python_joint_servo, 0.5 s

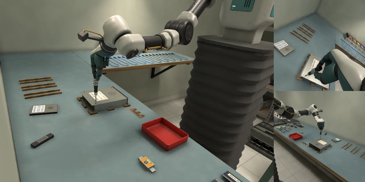R joints 47 -6 43 -43 -99 105, 577 -282 962, 3 -5 -100, -22 -98 4, 4, tips 15 33 124, 16 60 125, 7 44 67, -9 40 59, -20 38 54. Torso joints 456. Base. Camera 978 338 1226, -66 -64 -40, -72 68 9
arm.servo_j([0.817, -0.112, 0.750, -0.750, -1.723, 1.835])
arm.gripper.move(0.004)
arm.move_thumb(0.015, 0.033, 0.124)
arm.move_index(0.016, 0.060, 0.125)
arm.move_middle(0.007, 0.044, 0.067)
arm.move_ring(-0.009, 0.040, 0.059)
arm.move_little(-0.020, 0.038, 0.054)
torso.move(0.456)
base.move(0.000, 0.000, 0.000)

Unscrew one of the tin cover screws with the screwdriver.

arm.servo_j([0.486, -0.048, 1.356, -0.533, -1.349, 0.862])
arm.gripper.move(0.000)
arm.move_thumb(0.016, 0.045, 0.121)
arm.move_index(0.017, 0.049, 0.122)
arm.move_middle(0.007, 0.044, 0.068)
arm.move_ring(-0.009, 0.040, 0.060)
arm.move_little(-0.020, 0.039, 0.054)
